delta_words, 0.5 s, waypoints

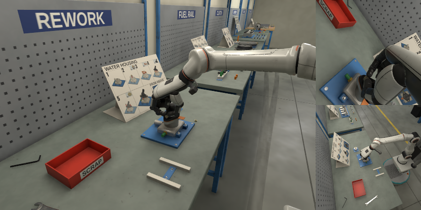R 37 413 765, 6 98 21, -96 1 27, 0, tips 25 51 154, 26 78 157, 9 63 96, -14 58 85, -30 57 77. Base. Camera 1396, 0 43 90, 100 0 0

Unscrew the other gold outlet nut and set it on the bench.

R left 2 ccw 19 open 1t500505498i501496498m500501495r500501496l500501496 B500500500
